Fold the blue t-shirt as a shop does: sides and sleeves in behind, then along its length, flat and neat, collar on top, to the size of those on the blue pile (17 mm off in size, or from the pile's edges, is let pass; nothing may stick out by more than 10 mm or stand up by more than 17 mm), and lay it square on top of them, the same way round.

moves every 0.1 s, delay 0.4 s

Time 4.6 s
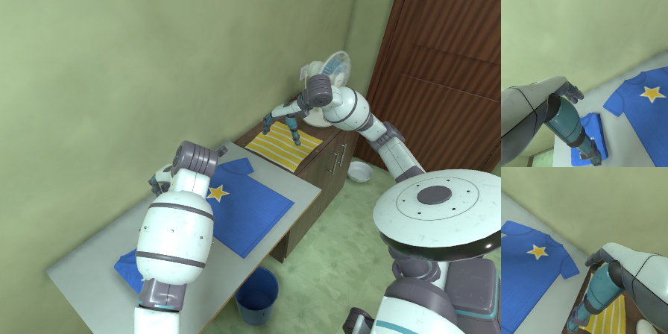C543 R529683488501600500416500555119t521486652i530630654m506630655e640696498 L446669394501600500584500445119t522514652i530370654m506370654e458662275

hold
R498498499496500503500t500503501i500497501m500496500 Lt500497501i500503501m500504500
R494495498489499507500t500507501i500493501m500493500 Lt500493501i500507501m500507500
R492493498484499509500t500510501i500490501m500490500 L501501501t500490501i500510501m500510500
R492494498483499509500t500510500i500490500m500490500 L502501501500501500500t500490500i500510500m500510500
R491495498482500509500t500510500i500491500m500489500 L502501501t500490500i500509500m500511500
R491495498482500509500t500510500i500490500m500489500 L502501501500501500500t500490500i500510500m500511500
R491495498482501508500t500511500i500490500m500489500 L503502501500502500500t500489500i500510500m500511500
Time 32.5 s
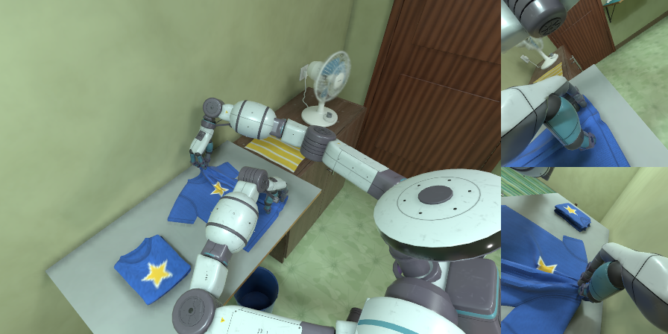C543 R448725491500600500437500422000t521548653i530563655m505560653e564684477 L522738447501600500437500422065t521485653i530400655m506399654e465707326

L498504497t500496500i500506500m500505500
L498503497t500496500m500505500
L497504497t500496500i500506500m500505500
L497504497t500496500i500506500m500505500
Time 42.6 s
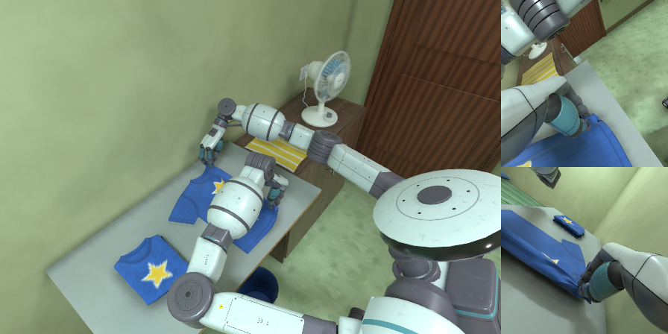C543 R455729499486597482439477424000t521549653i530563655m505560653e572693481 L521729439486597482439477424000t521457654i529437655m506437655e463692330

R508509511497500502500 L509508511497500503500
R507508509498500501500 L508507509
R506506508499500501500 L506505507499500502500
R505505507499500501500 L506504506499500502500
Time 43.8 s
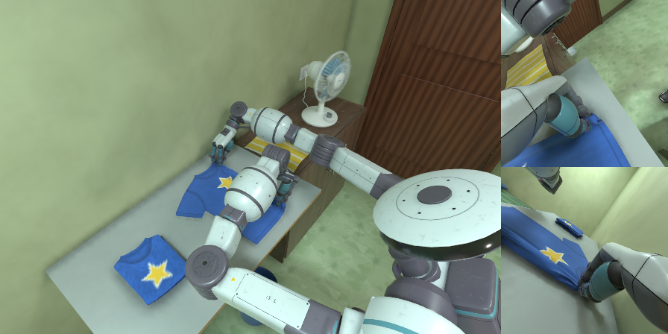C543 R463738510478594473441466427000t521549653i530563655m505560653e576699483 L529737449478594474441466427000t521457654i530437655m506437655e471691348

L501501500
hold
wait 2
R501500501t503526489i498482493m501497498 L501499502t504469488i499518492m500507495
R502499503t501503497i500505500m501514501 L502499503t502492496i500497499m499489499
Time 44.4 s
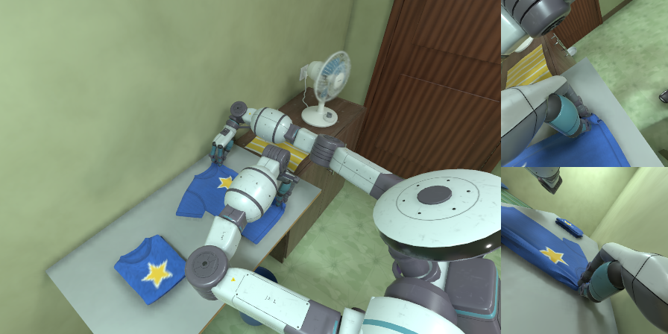C543 R463738510478594473441466427000t521549653i530563655m505560653e576699483 L529737449478594474441466427000t521457654i530437655m506437655e471691348

R503499504t501475501i502529501m500533502 L503498503t501518500i500475502m500473501
R502499503t503470501i502534501m501537502 L502499502t501530500i500466499m501471500e501495503
R502499502t501468501i501527500m500525501 L502499502t500531500i500468499m501479500
R502498502t500484499i501514498m501510499 L502499503t500515499i500479498m500485499
R503499504t500491499 L502500504t500503500i500485499m500492500
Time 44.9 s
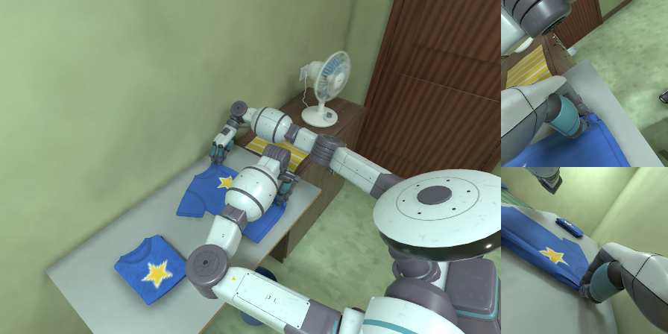C543 R464737510478594473441466427000t519549652i527567655m505569653e576698483 L530737450478594474441466427004t521456653i530433655m505430654e472691349

R503500505 L503501504t500499500i500488499
R503500505t500498500i500501500 L503501504i500490500
R503500504 L503501504
R503499504 L503501504
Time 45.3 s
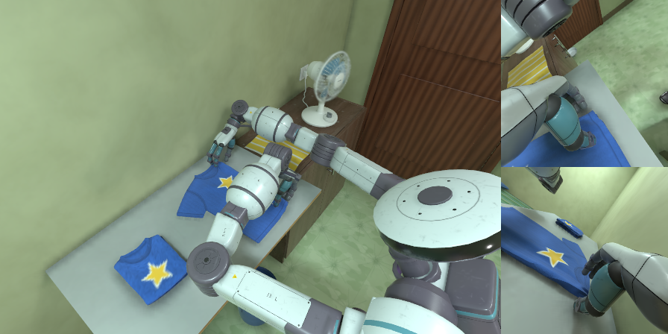C543 R464737511478594474441466426063t521516653i530599655m506600655e577698483 L531735451479594474441466427064t521486653i530402654m506401655e472690350

R502498504 L503500504
R502497504501500499500t500501500 L503499504500500500500i501496501
R502497503 L502498504501500499500i501498501
R502495503502500498500 L502496503502500498500i500500501
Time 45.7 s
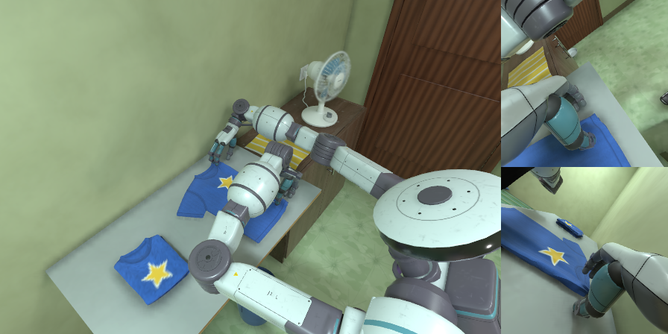C543 R466736513478594473441466427066t521514653i530601654m506600654e577697483 L532735453479594474441466427066t521485653i530397654m506399655e473690352

R502494502504500497500t500501500 L502493502503500497500i500504500
R501491501505500496500 L501490501505500497500i500506500
R501489500506500496500 L500489499506500496500i500505500
R498486497506500495500 L498488497506500495500
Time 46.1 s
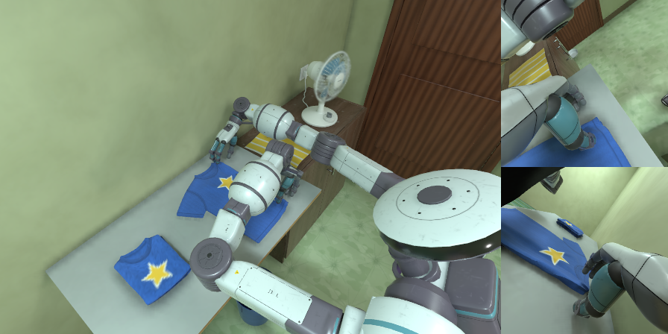C543 R467735515479594474441467426066t521514653i530601654m506600654e577696484 L533734454480595475441468426068t521485653i530393655m506399655e474690353

R497486495507500494500 L496486496507500494500
R494483492507500494500 L494484493507500494500
R492482490507500495500 L492483490507500494500
R490482487507500495500 L490483487507500495500e489503475
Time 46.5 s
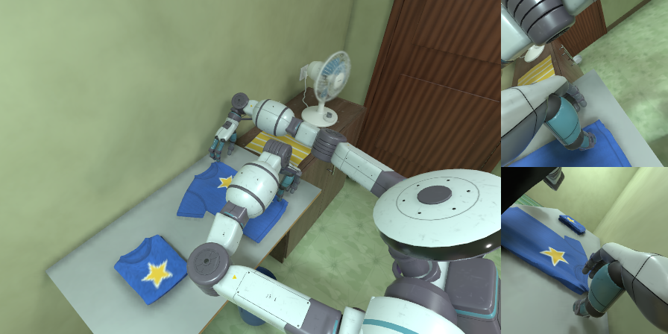C543 R468731515485597482439476424066t521515653i530601654m506600654e577693484 L534730455485597482439476424065t521485653i530399655m506399655e472691350

R489483485506500495500 L489483486506500495500
R489484485505500496500 L489484485504500496500
R489486485504500497500 L489487486503500496500
R490490487503500498500 L489490487503500497500
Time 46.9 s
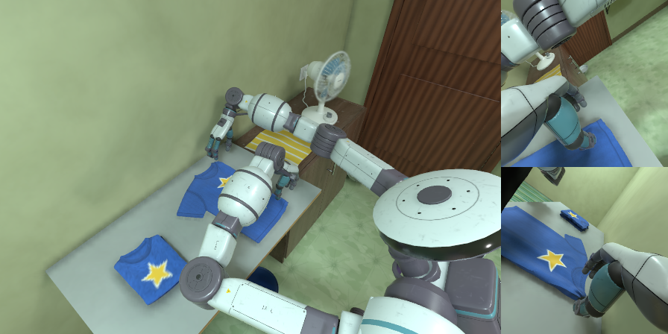C543 R465724512493599492438489422066t521515653i530601654m506600654e576687484 L531723452493599492438490423065t521485653i530399655m506399655e468694342

R491492488502500499500 L490493489
R494496493 L494497493
L498499498
hold
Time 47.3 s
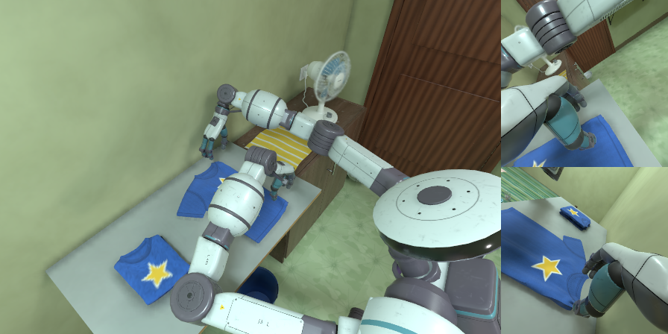C543 R461718506499600499437498422066t521515653i530601654m506600654e572682482 L527717446499600499437499422065t521485653i530399655m506399655e464695332

hold
R495500491t500502500i500498500m500499500 L496501494t500499500i500502500m500502500
R489500482t500505500i500495500m500495500 L491501487t500497500m500501500
R485502477t500508500m500498500 L487502483t501487499i499508499m500504499
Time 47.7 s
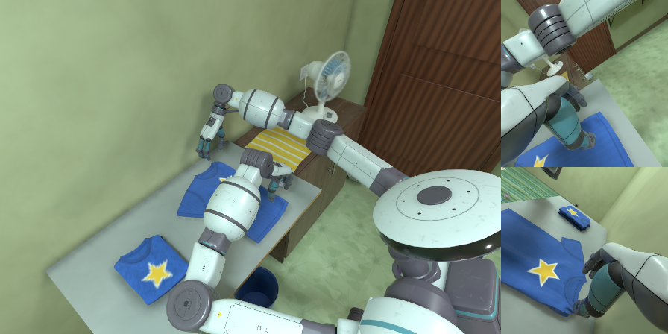C543 R458716504500600500437500422066t521515653i530601654m506600654e570680481 L525715444500600500437500422065t521485653i530399655m506399655e463696328

R484503475t500501500i500499500 L486504482t500498500i500502500m500502500e494502476
R484505475t500501500i500499500m500499500 L485506482500500499500t500493500i500505500m500504500
R484506474t500509499i500493499m500496499 L485507481t499504500i500498500m500500501
R484509474t500501500i500499500m500499500 L486509481
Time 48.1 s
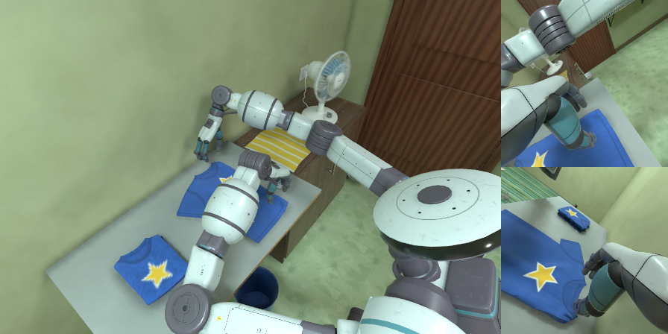C543 R456716499499600500437500422059t521518653i530598654m506598654e569680481 L522716440499600500437500422062t521483653i530401655m506401655e462696325

R485511476500500500500m499500500 L486511482m500499500
R486513479 L488512484
R487514481 L490514486
R490515484 L491516489
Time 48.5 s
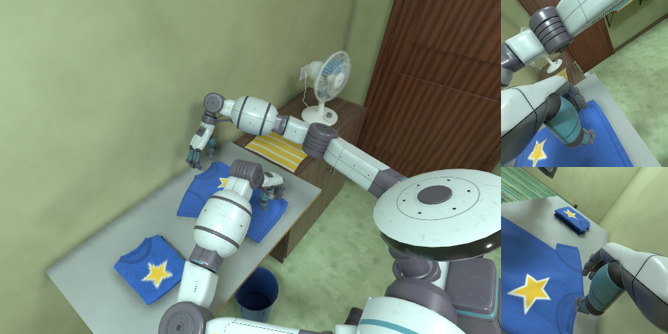C543 R449719489500600500437500422049t521524653i530593654m506595654e566682478 L516718432500600500437500422054t521478653i530405654m506403655e460698315

R492517487 L492516491
R493518490 L494516492e500505487
R494517492 L496516494
R496515494 L497514496
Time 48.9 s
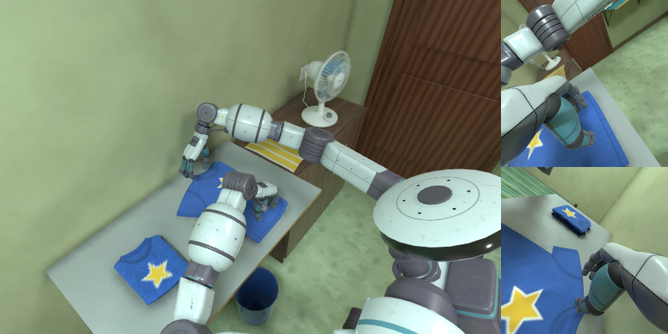C543 R442724480500600500437500422055t521521653i530596654m505596654e562685475 L511724426500600500437500422058t521481653i530403654m506403655e459702306

R498513496 L498513497
R499508499
R500502500 L500503500
L500500500
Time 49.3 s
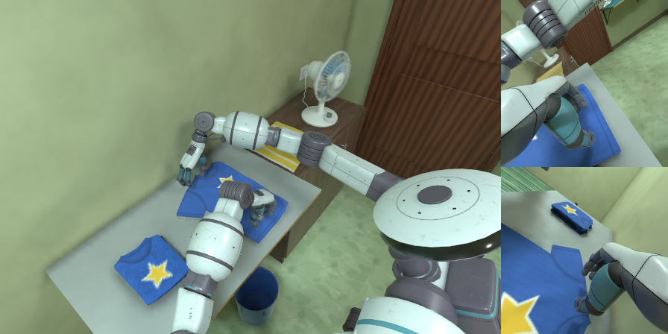C543 R440732475500600500437500422055t521521653i530596654m505596654e560688473 L509731423500600500437500422058t521481653i530403654m506403655e459705301

hold
R500500500
R501503501500500499500 L499503500
R502507502 L499506500
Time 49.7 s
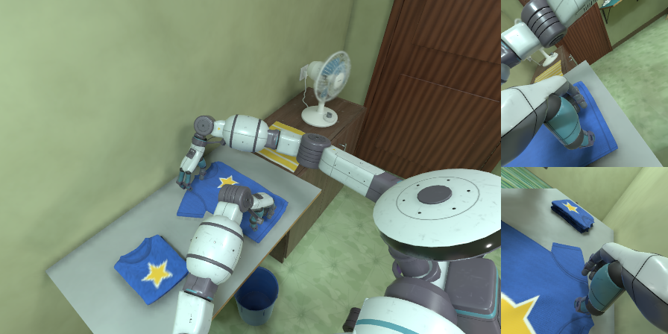C543 R439734475500600500437500422055t521521653i530596654m505596654e560690473 L508734422500600500437500422058t521481653i530403654m506403655e460707300

R503508502 L499507499
R503508502 L499506499
R502506502 L499505500
R501505501 L500504500
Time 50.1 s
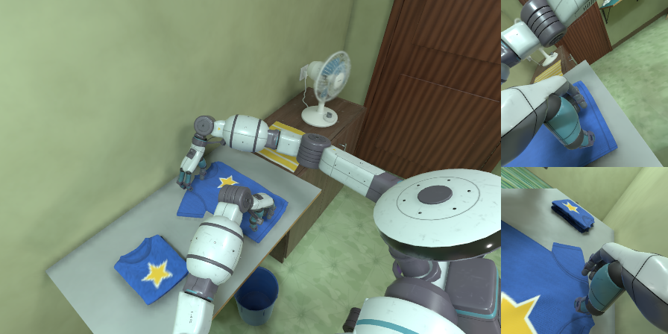C543 R440735475500600500437500422055t521521653i530596654m505596654e560690473 L508734422500600500437500422058t521481653i530403654m506403655e460707299

R500504500 L500504500
R500504499 L500504500
R500504499 L500504500
R500504500 L500504500
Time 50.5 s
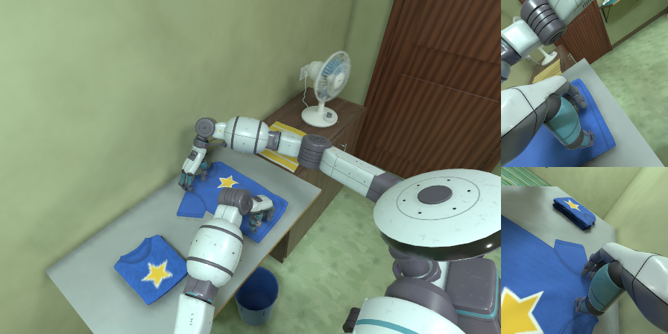C543 R441738476500600500437500422055t521521653i530596654m505596654e561692474 L507737422500600500437500422058t521481653i530403654m506403655e460709299

R500504501 L500504500
R500504500
R500505500 Lt501500501
Li500500501
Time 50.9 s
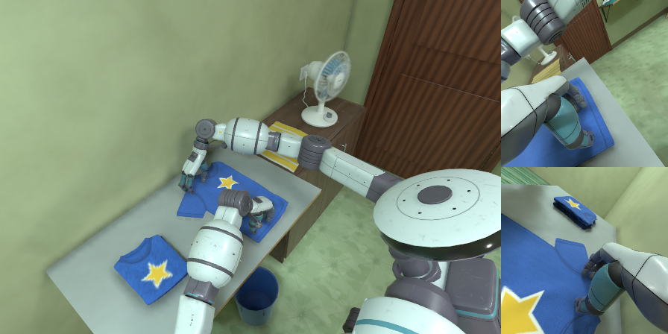C543 R441740476500600500437500422055t521521653i530596654m505596654e561693474 L508738422500600500437500422058t521481653i530403654m506403655e460710298

R499505501 L499505500
Rt501499501m501500501 Lm499499500
L499505500t501501500i501499500
hold
hold
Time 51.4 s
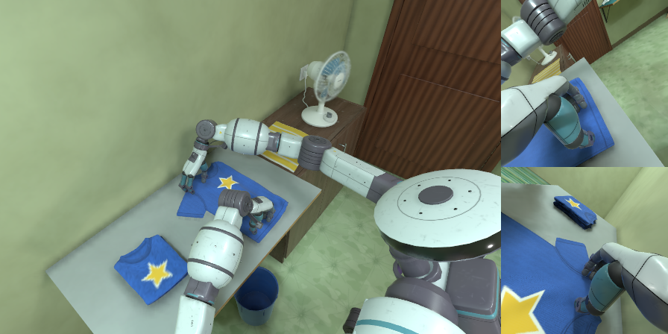C543 R441740476500600500437500422055t521521653i530596654m505596654e561693474 L508738422500600500437500422057t521481653i530403654m506403654e460710298

L500504500
Rt500504500i500497500m500496500 L500504501t500497500i500504500m500503500
R501505502t500505500i500496500m500495500 L501504502t500495500i500505500m501505500
R502505503i500495500m500495500 L502505503i500505500
R502505504t500506500i500496500m500495500 L502505503t500495500i500505500m500505500
R501505503t500505500i500496500m500495500 L501504503i500505500m500505500
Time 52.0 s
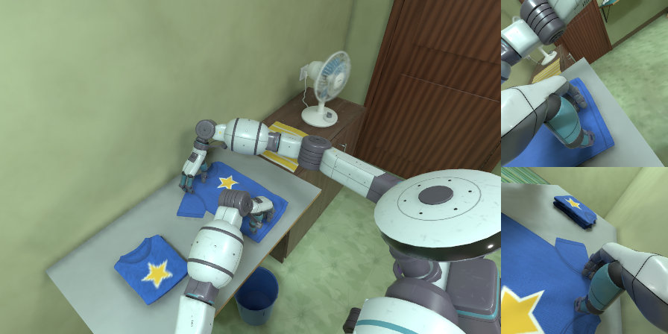C543 R441740476500600501437501422055t521520654i530595654m506595655e561693473 L508738422500600500437500422058t521481653i530403655m505402654e460710298

R501505503t500505500i500496500m500495500 L501504503t501495500i500505500m500505500
R501505503499500500500t500505500i500496500m500495500 L501505503t501495500i500505500m500505500
R501505503t500505500i500496500m500495500 L501505503t501495500i500505500m500505500
R501506502t500506500i500496500m500495500 L501505503t500494500i500505500m500505500
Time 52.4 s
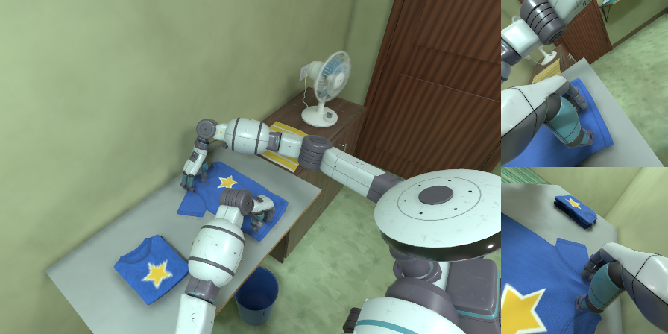C543 R442740476500600501437501422044t521525654i530590654m506589655e561693474 L509738423500600500437500422049t521478653i530409655m506409654e461710299

R501506502t500506500i500496500m500495500 L501505503t500494500i500505500m500505500
R501505503t500506500i500496500m500495500 L501504503t500494500i500505500m500505500
R501505503t501506499i500496500m500495500 L501505503t501494500i500505500m500505500
Rt501507499i500496500m500495500 L501505503t501493500i500506500m500505500
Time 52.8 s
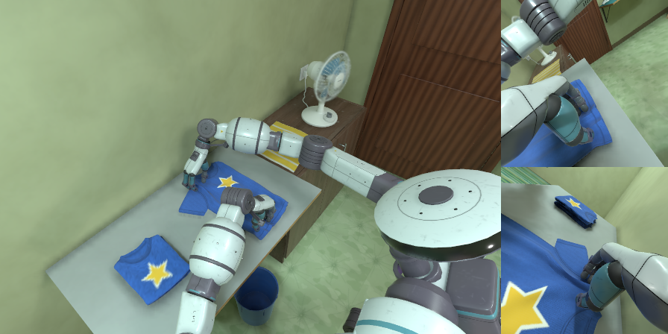C543 R442740477500600500437501422034t521530654i530585654m506583655e562693474 L509738424500600500437500422039t521474654i530414655m506415654e461710301

R501505502i500496500m500495500 L501505503t500493500i500506500m500505500
R501505503i500496500m500495500 L501505503t500493499i500506500m500505500
R501505503t500504500i500496500m500495500 L502504503t500492499i500506500m500505500
R501505503i500495500m499495500 L502504503i500506500m500505500
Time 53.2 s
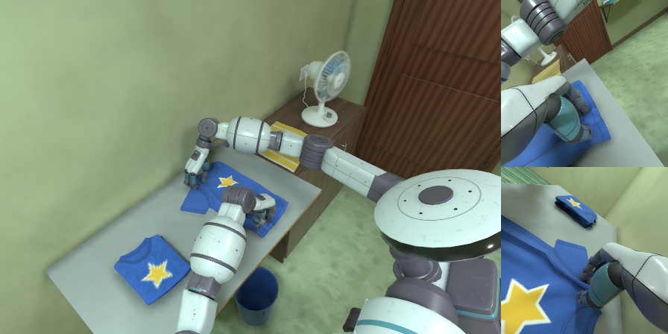C543 R443740478500600500437501422023t521535653i530580654m506577655e563693475 L510738425500600500437500422028t521469654i530420655m506421655e461710302

R502505503t500504500i500495500m499495500 L501505503t501495500i500506500m500505500
R502505503t500504500i500495500m500495500 L501505503t501495500i500506500m500505500
R501505503t500504500i500495500m500494500 L501505503t500495500i500506500m500505500
R501505504t500504500i500495500m500494500 L501505503t500494500i500506500m500506500
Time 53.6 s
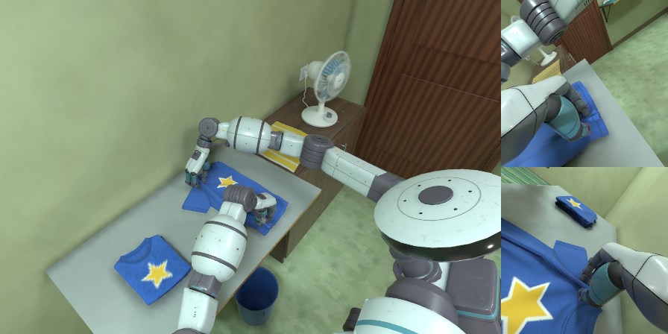C543 R443740479500600500437500422012t521541653i530576654m506570655e563693475 L511738426500600500437500422013t521461653i530428655m506427655e461710303

R502505504t500505500i500495500 L501505503t500498500i500505499m500506500
Rt500503500i500494500m500499499 L501505503t501495499i500503499m500502499
Rt500501499i500493499 Lt502482495i500510496m500505497
Rt500505499i500496499m501497499 L500505501t503470490i499517493m501508495
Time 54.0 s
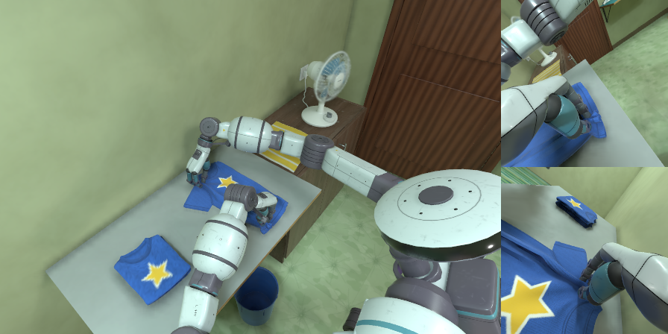C543 R444740480500600500438500422002t521544653i530570655m506564655e564693476 L512738427500600500437500422004t521458654i530435655m506433655e461710305

Rt502516495i499491496m501493497 Lt504462485i498521490m501511495
Rt503528490i499484492m501489495 L500504501m501509495
Rt504536485i499478489m501487493
Ri499479490 L499504501t505463485
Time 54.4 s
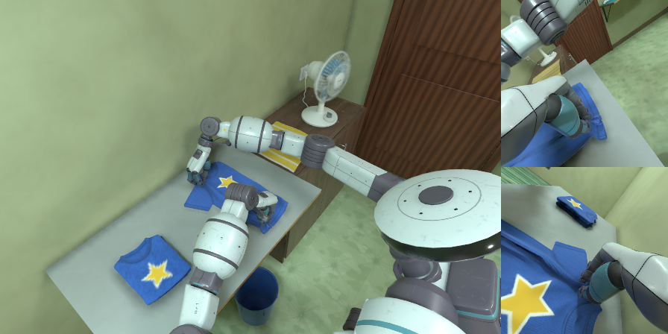C543 R445740480500600500437500422001t521543654i530566656m505564655e564693476 L512738428500600500437500422000t521459654i530440654m506437654e461710306

hold
Rt505534486
R499505502
hold
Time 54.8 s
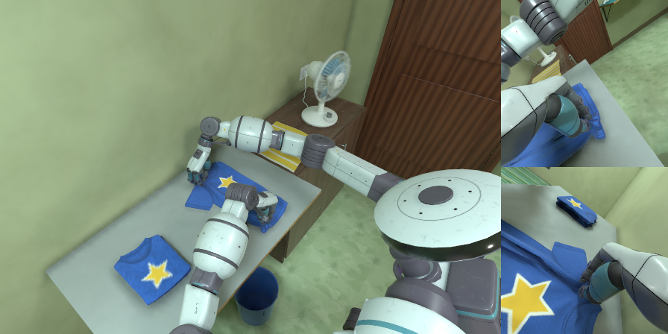C543 R445740480500600500437500422000t521545654i528566654m505564655e564693476 L513738428500600500437500422000t520457654i531439654m506439653e461710306

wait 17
R499503502500501500500 L500502501
R499500502 L500499501
R500496503 L500495502
R501491503 L501491502
R502487504 L503487503
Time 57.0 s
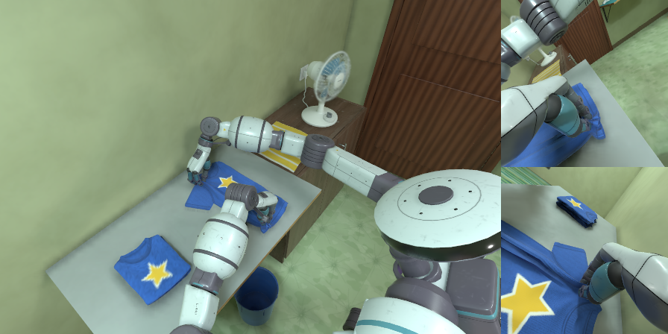C543 R445740480500600500437500422000t520545654i526566654m505564655e564693476 L512738428500600500437500422000t521457654i531439655m506439653e461710306

R503485504 L504485504
R504484505 L504484505
R504484505 L504485505
R503490504 L503490503
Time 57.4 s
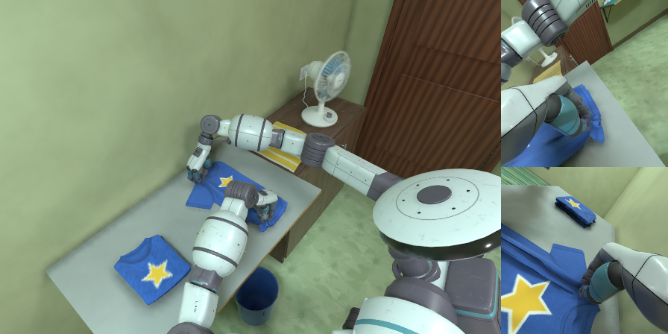C543 R445738482500600500437500422000t520545654i526566654m505564655e565692476 L513736429500600500437500422000t521457654i531439655m506439653e461709307

hold
hold
hold
hold
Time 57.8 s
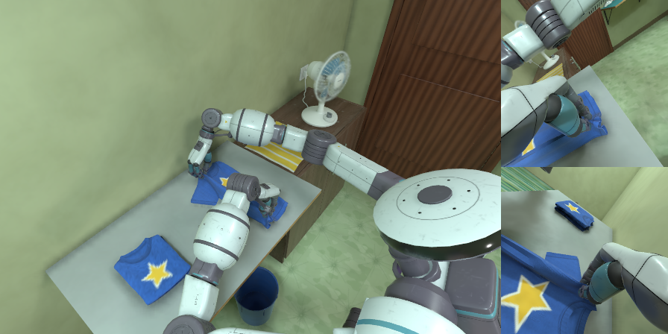C543 R447731483500600500437500422000t520545654i526566654m505564655e566689477 L514729431500600500437500422000t521457654i531439655m506439653e461706310

R500498500 L500499501
R502492503 L502492503
R504485506 L505485506
R507482508 L507482507
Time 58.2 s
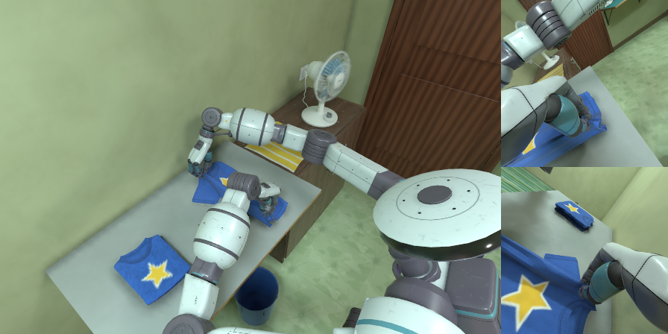C543 R447731484500600500437500422000t520545654i526566654m505564655e566689478 L514729431500600500437500422000t521457654i531439655m506439653e461706310

R508481508 L507482508e499487511
R507481509 L507481509
R506481509 L507481509
R507483509 L507482509
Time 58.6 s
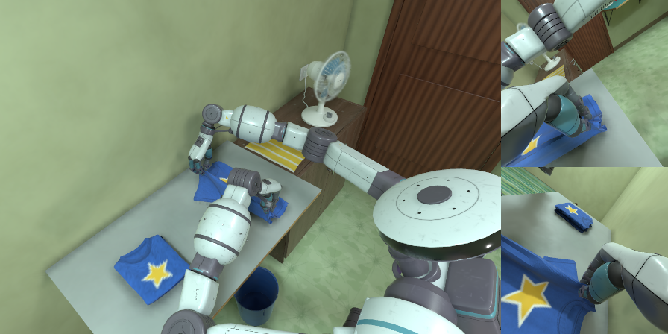C543 R448727485500600500437500423000t520545654i526566654m505564655e566687478 L516724432500600500437500422000t521457654i531439655m506439653e461704313

R508483510 L508482510
R509482511 L509483511
R509482512 L509483512
R510483512 L510483512
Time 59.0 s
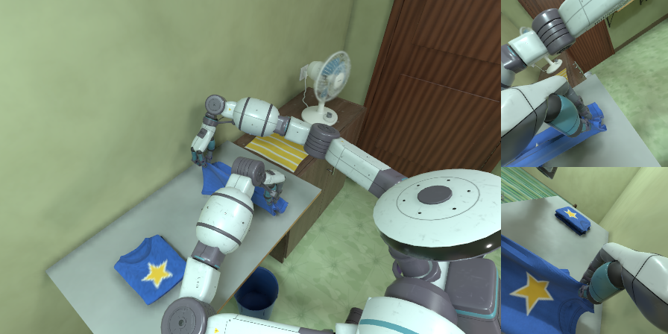C543 R451719489500600500437500423000t520545654i526566654m505564655e568683479 L519716436500600500437500422000t521457654i531439655m506439653e461699318

R510484513 L510484513
R511485514 L511485514
R511487514 L511486514e504487516
R511489514 L511488513
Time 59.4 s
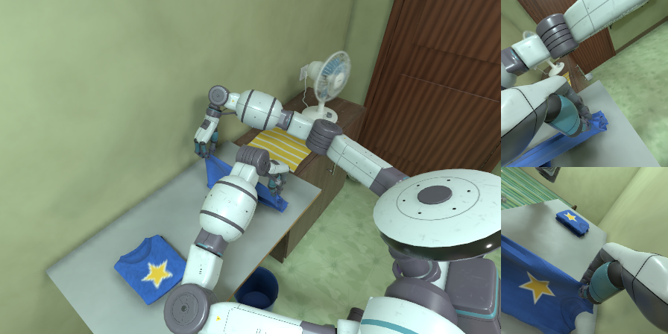C543 R455711494500600500437500423000t520545654i526566654m505564655e569679481 L523709441500600500437500422000t521457654i531439655m506439653e462695325

R510489514 L510489513
R509491512 L510492512
R508494510 L508494511
R506496508 L507496508
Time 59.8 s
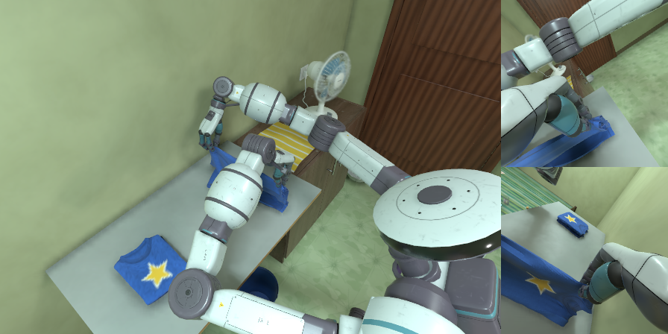C543 R460705499500600500437500423000t520545654i526566654m505564655e572676482 L527703447500600500437500422000t521457654i531439655m506439653e464690333

R504497506 L505497506
R502499503
R501500501
hold
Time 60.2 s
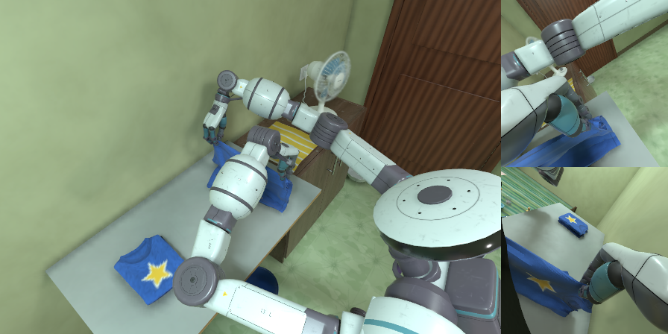C543 R463702504500600500437500423000t520545654i526566654m505564655e574674483 L531699452500600500437500422000t521457654i531439655m506439653e466687339

hold
hold
hold
hold
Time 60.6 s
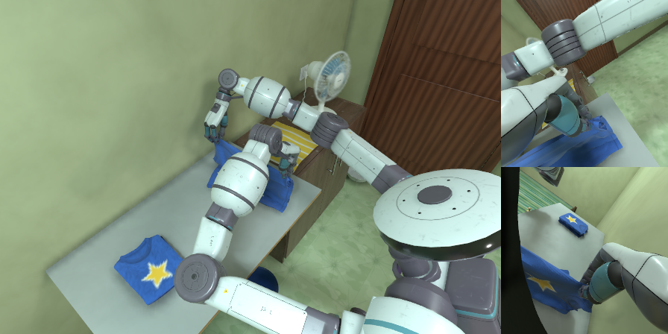C543 R464701506500600500437500423000t520545654i526566654m505564655e574673483 L532699453500600500437500422000t521457654i531439655m506439653e467686341

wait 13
R502501502 L503502503
R505503505500499500500 L506505506
R507506508 L507507508
R506507508 L506507508
R504507506 L504507506
R502507503 L502507503
R500507499 L500507499
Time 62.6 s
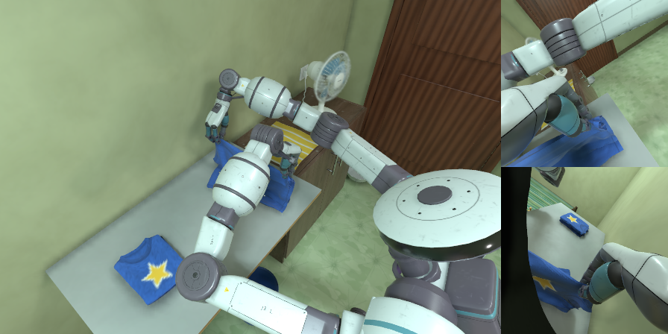C543 R466702507500600500437500422000t520545654i526566654m505564655e575674484 L534700454500600500437500422000t521457654i531439655m506439653e468687342

R497508496 L498508496501500500500
R494509493501500499500 L495509493
R492510490502500499500 L492510490502500499500e494506485
R491510488502500499500 L490511488e493509481
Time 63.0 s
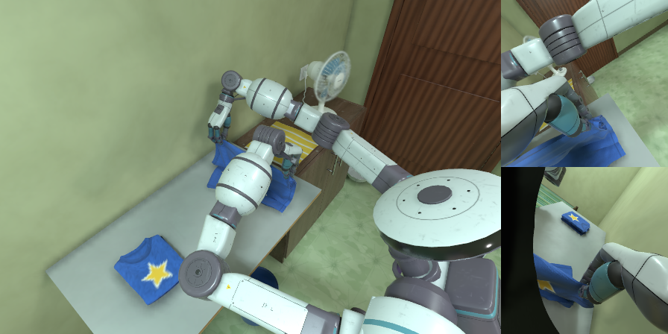C543 R467705509500600500437500422000t520545654i526566654m505564655e576675485 L535703456500600500437500422000t521457654i531439655m506439653e469688344

R490511487502500499500 L489511486502500498500e493513479
R489512486502500498500 L489512486502500497500
R488513486503500497500 L489513486503500497500
R488513485504500497500 L489514486504500497500
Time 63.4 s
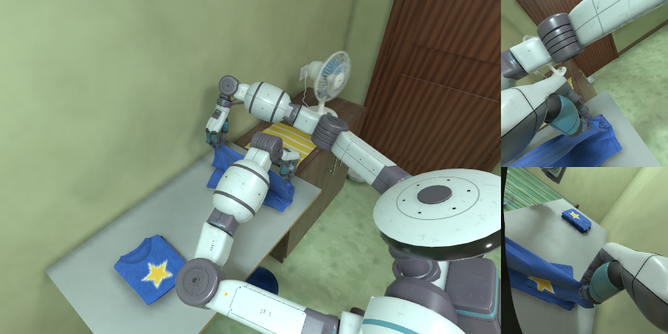C543 R465709506501600502437502422000t520545654i526566654m505564655e575677484 L533707453501600502437502422000t521457654i531439655m506439653e467691340

R489514485504500498500 L489514485504500497500
R489514486504500498500 L489514485503500497500
R489515486504500497500 L489515486503500497500
R488515485503500497500 L488516486503500497500
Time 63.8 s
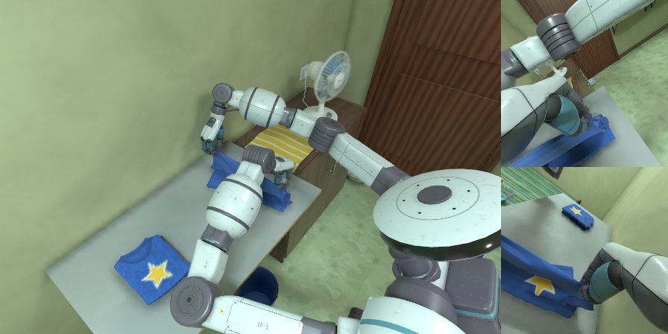C543 R460714500505600505438507422000t520545654i526565654m505564655e572678482 L528713448504600506437507422000t521457654i531439655m506439653e464697331

R488515485503500497500 L488516485503500497500
R488515485504500497500 L488515486504500497500
R489515485504500498500 L489515486504500497500e500515473
R489514486504500498500 L490515486503500497500
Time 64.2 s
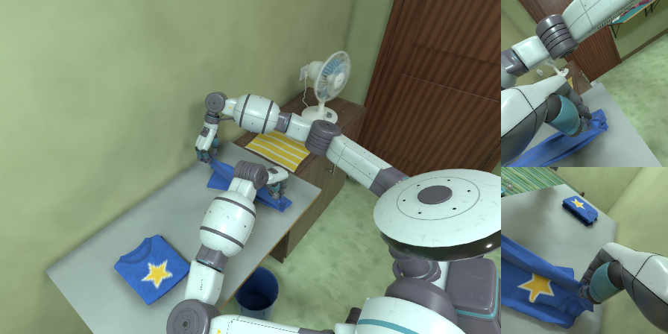C543 R456721494509599511438514423000t520545654i526565654m505564655e568680480 L523719442509599511438514423000t521457654i531439655m506439653e463706320

R489514487504500497500 L490514486503500497500
R490514487504500497500 L489514487503500497500
R490513487503500497500 L489513487504500497500
R491512488503500497500 L491513488504500497500
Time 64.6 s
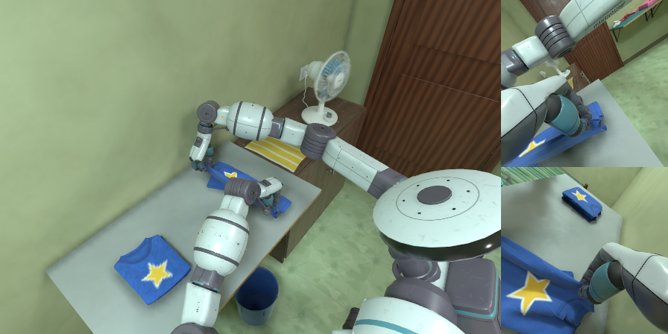C543 R451727488513598516439521424000t520545654i526565654m505564655e563681476 L518725436513598517439521424000t520456654i531439655m506439653e462713308

R491511488504500498500 L492512488503500497500
R491509489504500498500 L491509489503500497500
R492507490 L492507491
R493506491502500499500 L493506492502501499500
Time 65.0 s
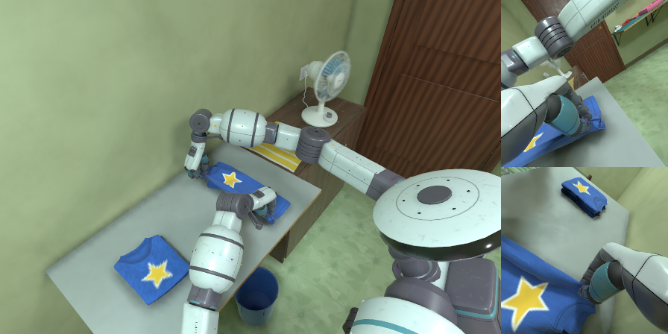C543 R447733483518596521440528425000t520545654i526565654m505564655e558682472 L514731430517596522440528425000t520456654i531439655m506439653e464720298

R495505494502500499500 L495504493502501499500
R496503494501500499500 L496503494
R496501495 L496502495
hold
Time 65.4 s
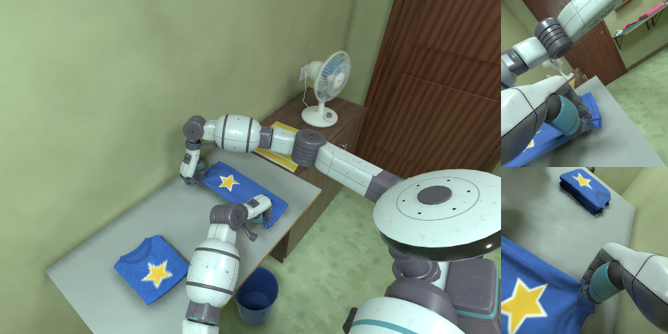C543 R443736478520595525441532426000t520545654i526565654m505563655e553683468 L511735426520595526441533426000t520456654i531438655m506439653e465725290

hold
R500500500
hold
Rt505534486i503480491 Lt505465486i497521490m500508496
